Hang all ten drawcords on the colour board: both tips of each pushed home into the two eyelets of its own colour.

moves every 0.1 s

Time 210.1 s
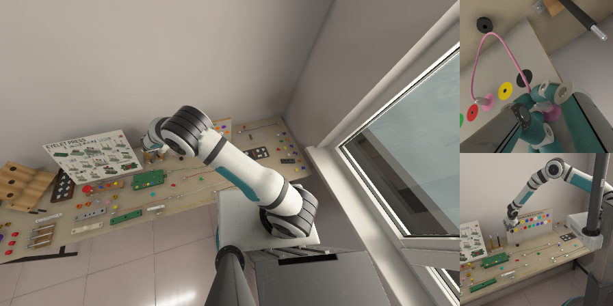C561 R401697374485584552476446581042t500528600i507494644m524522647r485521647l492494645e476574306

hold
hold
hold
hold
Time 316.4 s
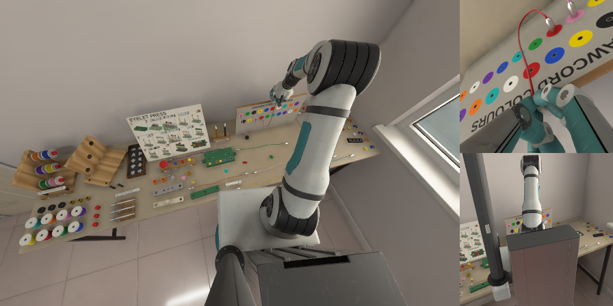C561 R567660427491595528472470591029t500528600i507499644m512516647r488515646l493499644e555546324

R503490491503501501500
R506490481506501501500
R508496471508501502500
R509506468509501503500
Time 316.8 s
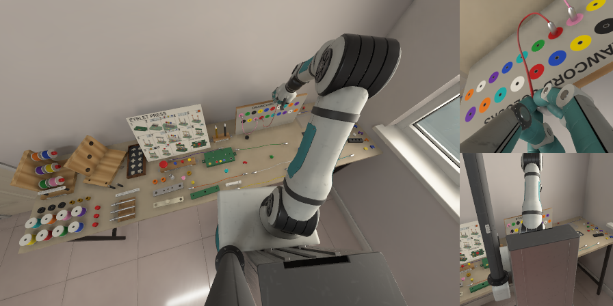C561 R569657420490593536474462589029t500528600i507499644m512515647r488515645l493499644e556540316

R508518473508501503500
R505529486505500502500
R502535498
R499534503
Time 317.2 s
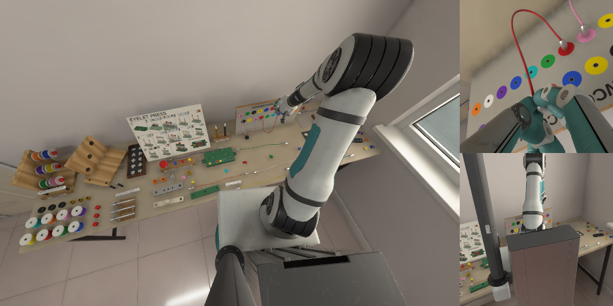C561 R571668414487589543476455586028t500528600i507499644m512515647r488515645l493499644e559541317

R498528503
R498517505
R498508509
R498502506
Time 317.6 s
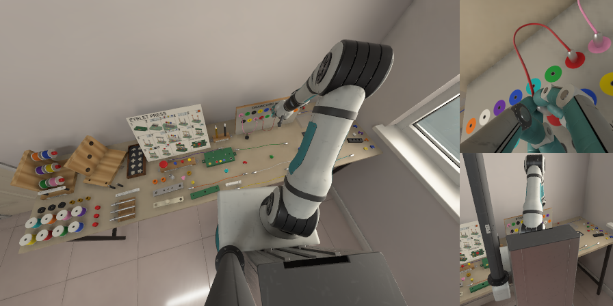C561 R570677417487589543475455586029t500528600i507499644m512515647r488515645l493499644e560546323

R499500501
hold
hold
hold
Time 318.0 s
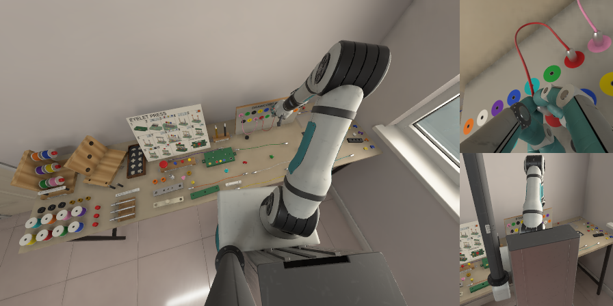C561 R570677417487589543475455586029t500528600i507499644m512515647r488515645l493499644e560547323

hold
hold
hold
hold
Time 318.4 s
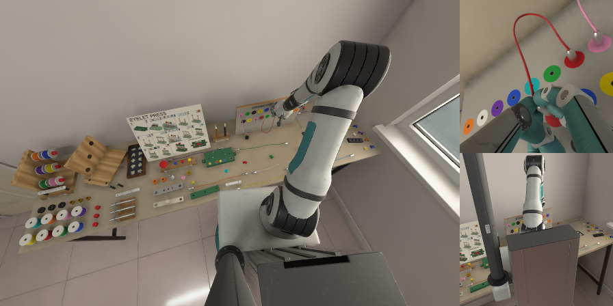C561 R570678417487589543475455586029t500528600i507499644m512515647r488515645l493499644e560547323

hold
hold
hold
R499499502
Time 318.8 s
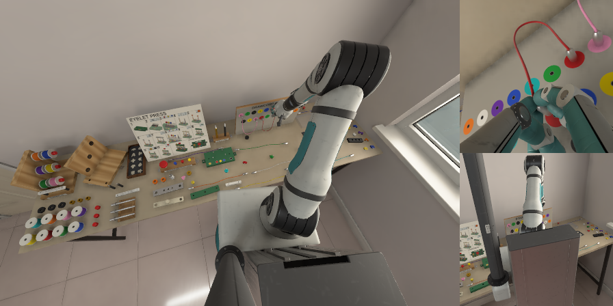C561 R570678417487589543475455586029t500528600i507499644m512515647r488515645l493499644e560547323

R498498504500501499500
R498498504
R499499503
R499499502
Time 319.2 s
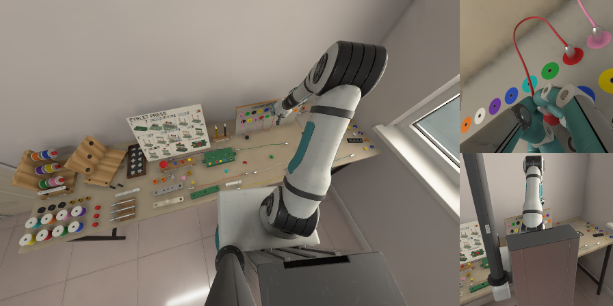C561 R569677419488589543476455586028t500528600i507499644m512515647r488515645l493499644e559547324

R499499502
R499499502
R500499503501500500500
R500498504503500501500
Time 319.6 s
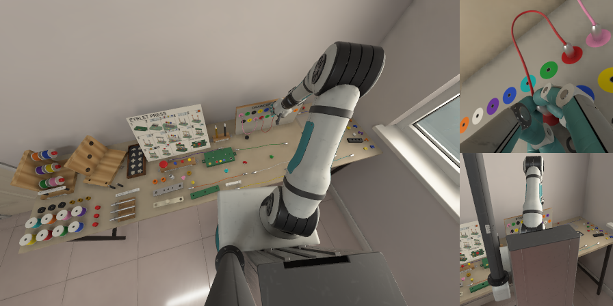C561 R568677421488589543476455586028t500528600i507498644m512515646r488514645l493498644e559548325

R500497504505500501500
R500497504505500501500m499504501r500505503
R500498505505500501500m499507502r500508505
R499498505505500501500m499510502r501510504l519504486
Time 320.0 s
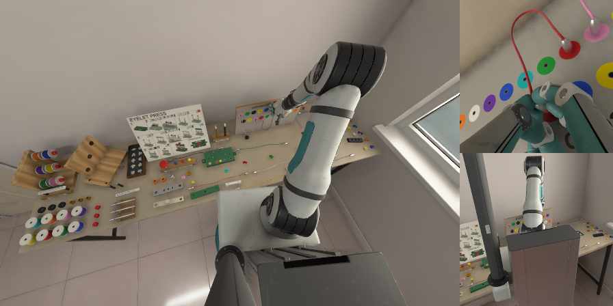C561 R568677422486586549476449583030t500528600i507496644m512516647r488517647l493495644e559548325

R499498504505500501500m499509501r501508503l519505486
R500498504i484508488m499505501r501503501
Rm500499500r501497498
hold
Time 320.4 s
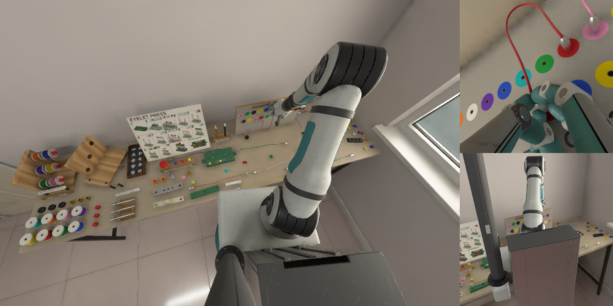C561 R568677423486584552477446581036t500528600i507495644m512522648r488522649l493495644e560548325

hold
Rm501492498r500499499
Rm501488497
Rm500492498r500496498
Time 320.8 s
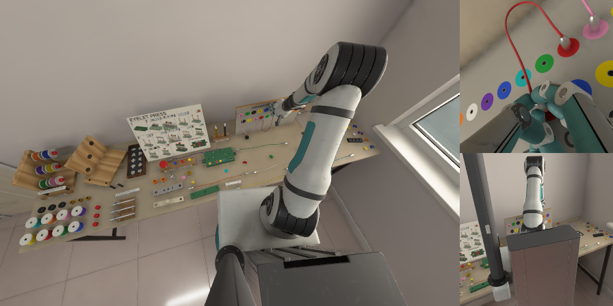C561 R568677423486584552477446581031t500528600i507495644m513515646r488519647l493495644e560548325

Rm500501500r498499499
Rm503510501r496503500
Rm501512500r497504500
Rm504512501
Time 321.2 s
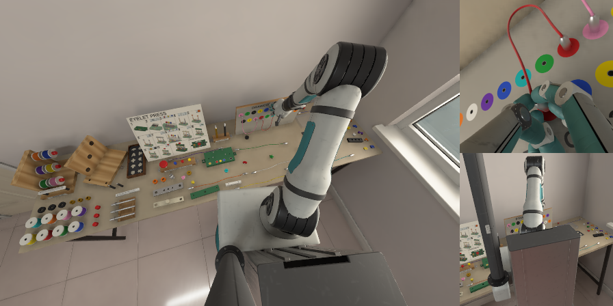C561 R568677423486584552477446581035t500528600i507495644m514519646r485520647l493495644e560548325

Rm502504501
Rm503503502
Rm504503503
hold
